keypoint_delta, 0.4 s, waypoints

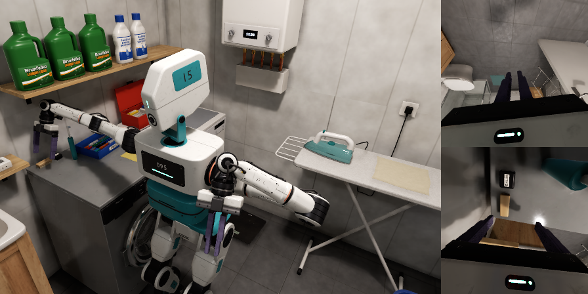R -908 850 1325, -16 93 -33, 90 -1 -44, 118. L -2 693 587, -13 86 -49, 96 0 -27, 18. Base. Camera 939, 2 51 86, 100 -3 0

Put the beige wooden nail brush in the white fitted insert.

R502507506498500503498501502 L501500500500500501500500501 B500500500
